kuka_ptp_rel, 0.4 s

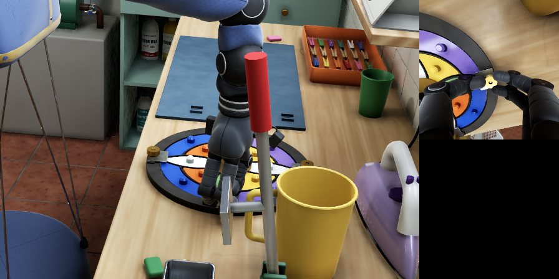R joints 119 58 -132 96 -72 13 -132, 748 -544 864, -1 1 -100, -23 -97 0, 11, tips 0 -18 157, 15 16 159, -15 16 159. Torso joints 612. Base. Camera 869 -1579 1522, -14 88 -46, 98 19 7

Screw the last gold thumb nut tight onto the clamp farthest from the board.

PTP_REL {A1 -2.34, A2 1.07, A3 3.89, A4 -0.14, A5 -1.95, A6 -1.55, A7 40.55}
GRIP(0.0)
SET_thumb({thumb_x 0.0, thumb_y -1.4, thumb_z 1.0})
SET_index({index_x 0.0, index_y 0.1, index_z 0.7})
